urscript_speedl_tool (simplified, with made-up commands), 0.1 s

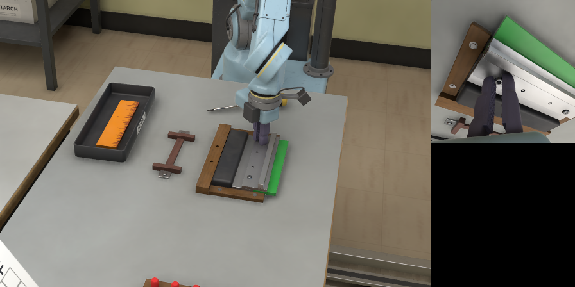R 122 871 1269, 0 100 -1, 56 -1 -83, 9. Camera 903, 1 57 82, 100 -3 0

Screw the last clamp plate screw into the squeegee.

speedl(in_tool([-0.013, -0.003, 0.000, 0.02, 0.01, 2.16]), a=5)
rq_move(225)
